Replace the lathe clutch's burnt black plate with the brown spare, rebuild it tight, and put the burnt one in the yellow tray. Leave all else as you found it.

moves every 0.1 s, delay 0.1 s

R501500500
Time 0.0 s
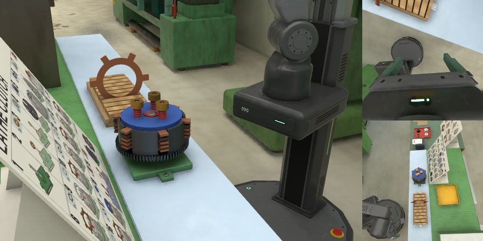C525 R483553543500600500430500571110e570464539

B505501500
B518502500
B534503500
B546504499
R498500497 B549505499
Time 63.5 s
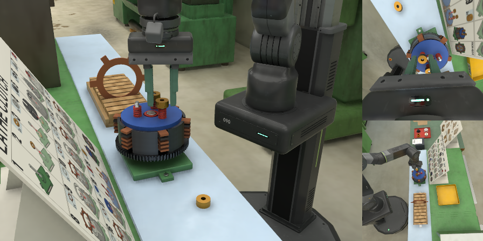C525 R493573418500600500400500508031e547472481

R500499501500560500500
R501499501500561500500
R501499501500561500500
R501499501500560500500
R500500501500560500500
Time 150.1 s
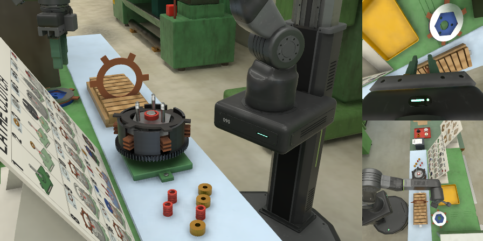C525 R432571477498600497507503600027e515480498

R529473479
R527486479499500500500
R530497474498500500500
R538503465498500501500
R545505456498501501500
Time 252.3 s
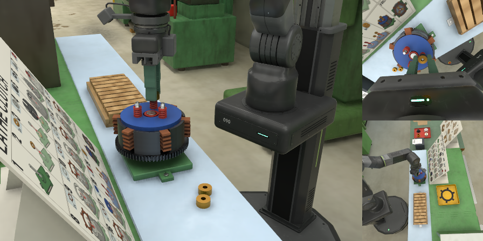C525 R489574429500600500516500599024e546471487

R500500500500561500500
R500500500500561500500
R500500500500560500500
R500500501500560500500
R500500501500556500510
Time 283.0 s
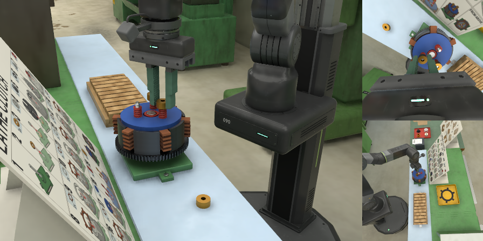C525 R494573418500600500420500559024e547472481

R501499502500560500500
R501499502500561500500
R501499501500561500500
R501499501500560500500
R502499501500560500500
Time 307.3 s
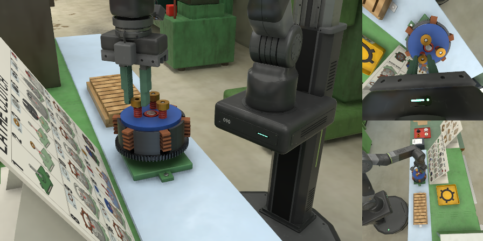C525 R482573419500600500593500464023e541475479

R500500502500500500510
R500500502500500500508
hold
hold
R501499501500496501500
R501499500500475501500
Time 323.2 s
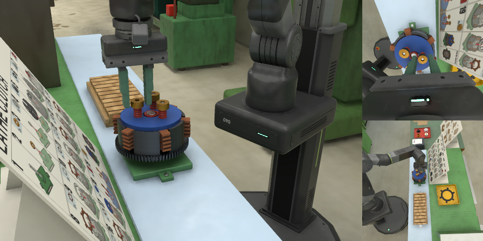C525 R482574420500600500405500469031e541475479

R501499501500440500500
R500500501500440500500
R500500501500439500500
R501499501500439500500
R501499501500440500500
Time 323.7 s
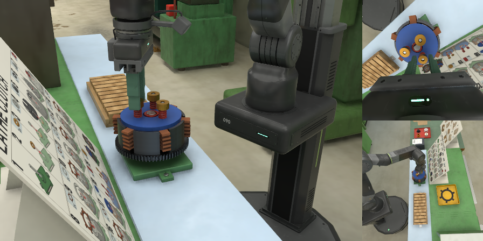C525 R482574420500600500487500401031e541475479

R501499501500444500486
R500500500500464500500
hold
R500499501
R500499501499504500500
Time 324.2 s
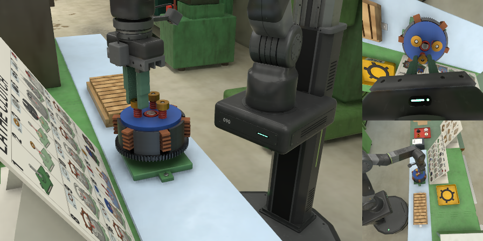C525 R482574420500600500568500427024e541475479

R500499501499525500492
R500499501500548500500
R500499501500558500500
R500499501500560500500
R500499501500561500500
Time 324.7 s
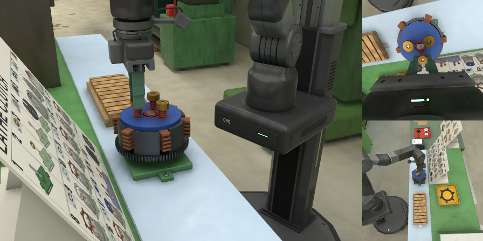C525 R482574420500600500517500401024e541475479

R500499501500561500500
R500499501500560500500
R500499502500560500500
R500499502500561500500
R500499502500561500500
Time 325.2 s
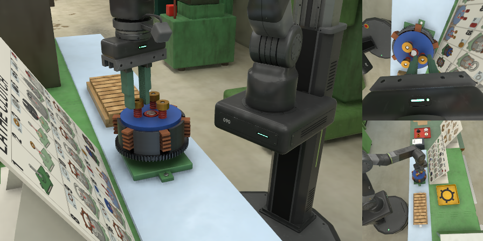C525 R482574419500600500426500433024e541475479

R500499502500560500500
R501499502500560500500
R501499502500561500500
R501499502500561500500
R501499502500560500500
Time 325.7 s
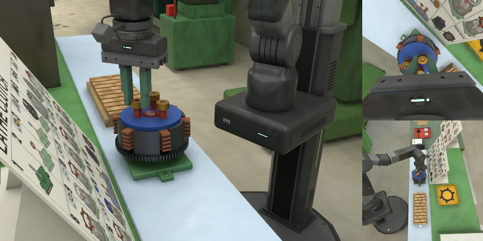C525 R482574419500600500407500538024e541475479

R501499502500560500500
R501499502500561500500
R501499501500561500500
R501499501500560500500
R501499501500560500500
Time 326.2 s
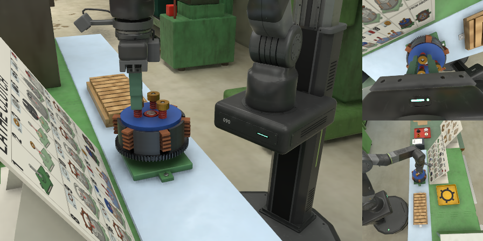C525 R482574420500600500505500600024e541475479

R501499501500561500500
R501499501500561500500
R501499501500561500500
R501499501500560500500
R501499501500560500500
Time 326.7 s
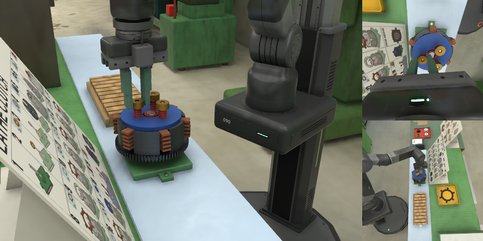C525 R482574420500600500587500549024e541475479

R501499501500556500510
R501499501500535500507
R501499501500514500500
hold
hold
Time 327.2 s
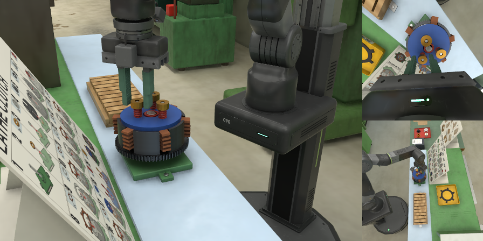C525 R482574420500600500594500465033e541475479

hold
hold
R500500501500475500500
R500500501500450500500
R500499501500440500500
R500499501500439500500
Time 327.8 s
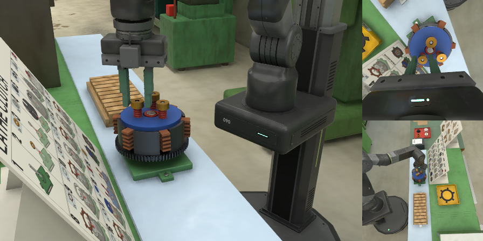C525 R482574420500600500599500488031e541475479

R501499501500439500500
R501499501500440500500
R501499500500440500500
R500500500500440500500
R500500501500439500500
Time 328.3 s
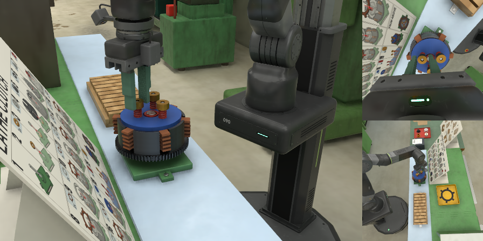C525 R482574420500600500545500589031e541475479

R500499501500439500500
R501499501500440500500
R501499501500440500500
R500499501500439500500
R500499501500439500500
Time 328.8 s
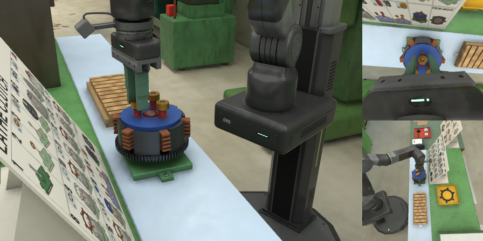C525 R482574420500600500448500586031e541475479

R500500501500440500500
R501499501500440501500
R501499501500440501500
R501499501500439500500
R500500501500439500500
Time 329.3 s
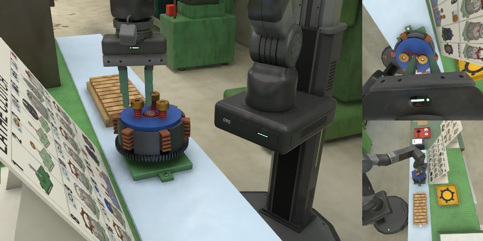C525 R482574420500600500400500490031e541475479

R500500501500440500500
R501499501500440501500
R501499501500439501500
R500499501500439500500
R500499501500440500500
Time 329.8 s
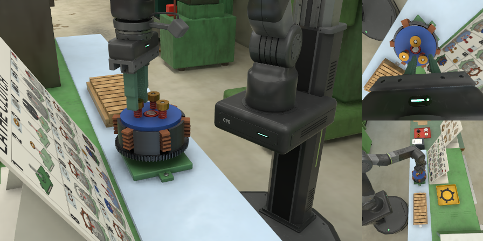C525 R482574420500600500476500403031e541475479

R500499501500441500500
R501499501500445500479
R501500500500464500500
R501500500500486500500
R500499501
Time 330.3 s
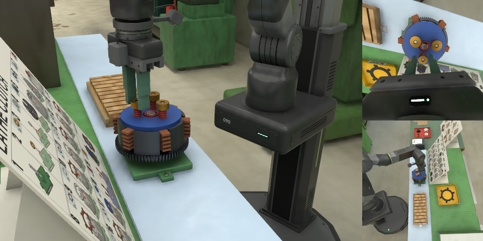C525 R482574420500600500566500425025e541475479

hold
hold
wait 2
R500499501500525500500
R500499501500549500500
R500499501500559500500
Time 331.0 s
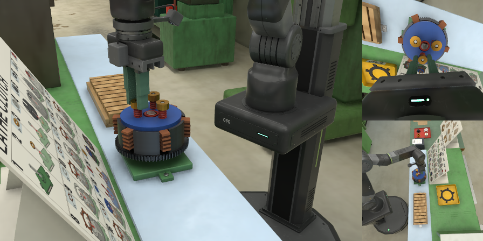C525 R482574420500600500557500418024e541475479

R500499501500560500500
R500499501500561500500
R500499501500561500500
R500499501500561500500
R500499502500560500500
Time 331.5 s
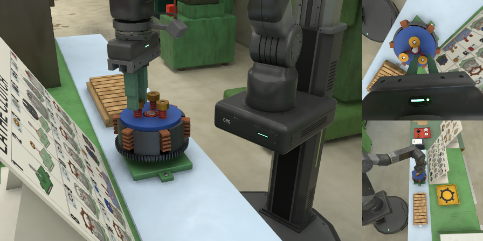C525 R482574420500600500462500407024e541475479

R500499502500560500500
R500499502500561500500
R500499502500561500500
R501499502500560500500
R501499502500560500500
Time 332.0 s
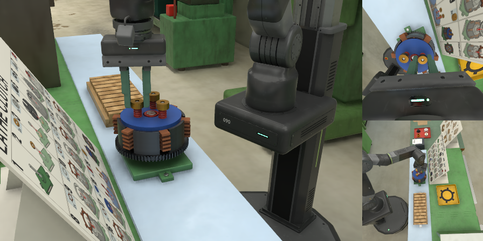C525 R482574419500600500400500494024e541475479

R501499502500561500500
R501499502500561500500
R501499502500560500500
R501499502500560500500
R501499501500561500500
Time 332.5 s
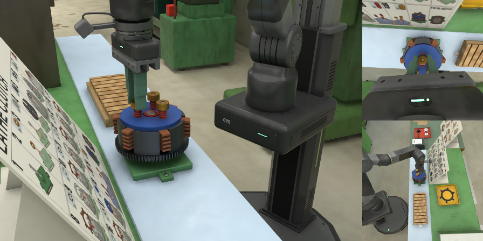C525 R482574420500600500461500592024e541475479

R501499501500561500500
R501499501500561500500
R501499501500561500500
R501499501500558500500
R501499501500544500500
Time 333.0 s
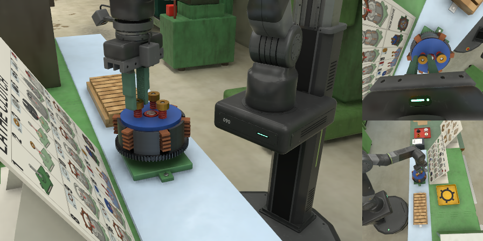C525 R482574420500600500557500582024e541475479

R501499501500530500500
R500499501499522500500
R500499501499521500500
R501499501500495500500
hold
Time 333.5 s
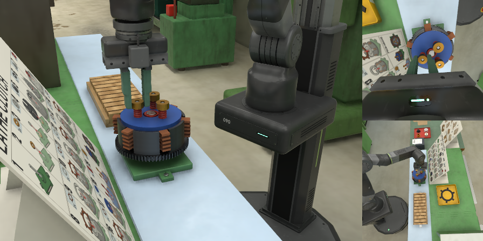C525 R482574420500600500596500527023e541475479

hold
hold
hold
R501499501500500500511
hold
hold
